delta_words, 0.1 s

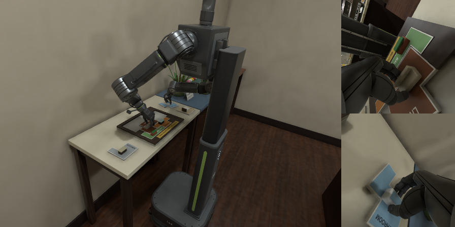R 42 682 1425, 30 94 15, -64 9 76, 21, tips 12 21 104, 20 54 105, 6 55 105, -8 36 47, -19 35 43. L -83 671 1057, 13 94 33, -86 -6 51, 21, tips 13 -21 104, 21 -55 105, 6 -54 106, -8 -34 48, -18 -34 44. Base. Camera 712, 4 48 88, 100 -8 0

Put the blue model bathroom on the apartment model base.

R up 34 ccw 1 close 15t502518495i498491498m499492497r500500500l500500500 L up 1 open 1t500501500i500499500m500499500r500500501l500500500 B500500500
